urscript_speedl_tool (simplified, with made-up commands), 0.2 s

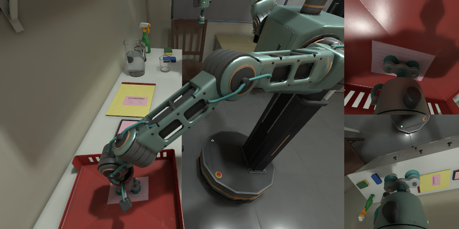R 150 200 889, 0 100 0, -5 0 -100, 40. L -129 541 199, 1 100 -1, -99 1 -10, 0. Camera 545, 2 69 72, 100 -3 0

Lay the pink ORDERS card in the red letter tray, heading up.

right: speedl(in_tool([0.000, 0.000, 0.000, 0.00, 0.00, 0.00]), a=5)
right: rq_move(0)
left: speedl(in_tool([0.000, 0.000, -0.004, 0.00, 0.00, 0.00]), a=5)
left: rq_move(0)
